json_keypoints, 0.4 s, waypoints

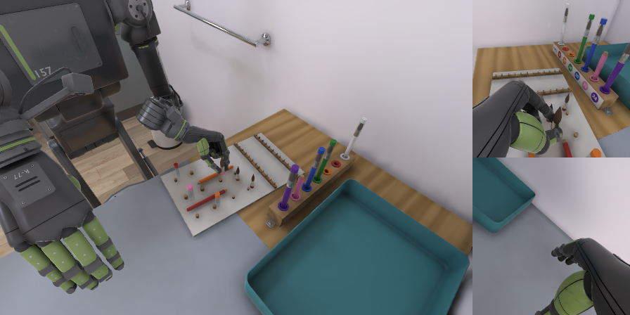R 524 -132 245, 0 0 -100, 100 0 0, 96, tips 15 -12 123, 21 106 124, 4 106 125, -13 107 122, -28 104 102. L 445 180 81, 67 -10 -74, -15 -99 0, 0, tips 15 -36 124, 16 -58 125, 6 -44 68, -10 -40 60, -21 -40 54. Base. Camera 769 -98 570, -48 49 -73, 70 71 2
{"right": {"points": [523.7, -131.7, 364.7, 465.5, -131.7, 244.8, 581.5, -131.7, 244.7], "thumb": [14.9, -12.0, 123.1], "index": [21.1, 105.6, 124.2], "middle": [3.9, 106.3, 125.3], "ring": [-12.5, 106.7, 121.6], "little": [-28.2, 104.4, 102.2]}, "left": {"points": [365.0, 192.6, 169.6, 443.2, 170.1, 80.8, 446.3, 189.9, 80.8], "thumb": [15.4, -35.7, 123.9], "index": [16.2, -57.5, 125.2], "middle": [6.3, -44.0, 68.2], "ring": [-9.8, -40.3, 59.6], "little": [-21.2, -39.8, 54.5]}, "base": [0.0, 0.0, 0.000]}

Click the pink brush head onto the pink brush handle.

{"right": {"points": [524.2, -131.0, 364.5, 466.2, -131.0, 244.6, 582.2, -131.0, 244.5]}, "left": {"points": [442.4, 233.1, 213.4, 519.9, 208.8, 124.5, 523.4, 228.5, 124.5], "thumb": [16.4, -46.1, 120.7], "index": [17.7, -47.6, 121.8], "middle": [6.3, -44.1, 64.7], "ring": [-9.7, -41.9, 56.5], "little": [-21.5, -41.4, 51.6]}, "base": [-0.5, 0.5, 0.000]}
